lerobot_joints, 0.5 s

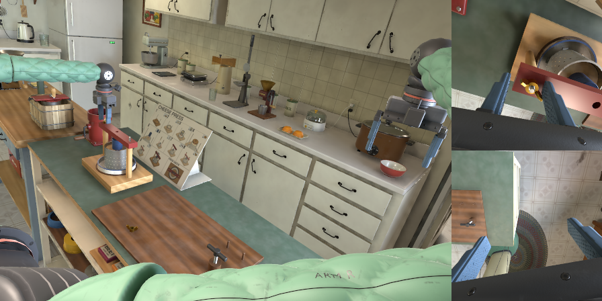R joints 140 63 -123 88 110 -103 21, 740 -572 515, 0 0 -100, 0 -100 0, 110. L joints 104 55 -108 73 99 -86 7, 903 561 228, 0 0 -100, -16 -99 0, 46. Torso joints 705. Base. Camera -30 -499 749, 83 39 -41, 48 -87 15
{"right_j1.pos": 140.2, "right_j2.pos": 62.8, "right_j3.pos": -123.2, "right_j4.pos": 87.5, "right_j5.pos": 110.2, "right_j6.pos": -103.2, "right_j7.pos": 20.7, "right_grip.pos": 100, "left_j1.pos": 103.7, "left_j2.pos": 55.2, "left_j3.pos": -107.6, "left_j4.pos": 73.0, "left_j5.pos": 98.9, "left_j6.pos": -85.6, "left_j7.pos": 7.4, "left_grip.pos": 42, "t1.pos": 705.3, "forward.pos": 0.0, "left.pos": 0.0, "turn_left.pos": 0.0}

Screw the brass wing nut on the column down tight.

{"right_j1.pos": 140.1, "right_j2.pos": 62.6, "right_j3.pos": -123.3, "right_j4.pos": 87.4, "right_j5.pos": 110.2, "right_j6.pos": -103.1, "right_j7.pos": 20.6, "right_grip.pos": 100, "left_j1.pos": 103.2, "left_j2.pos": 55.1, "left_j3.pos": -106.9, "left_j4.pos": 73.4, "left_j5.pos": 98.9, "left_j6.pos": -86.2, "left_j7.pos": 12.8, "left_grip.pos": 42, "t1.pos": 705.3, "forward.pos": -0.1, "left.pos": -0.1, "turn_left.pos": 0.0}
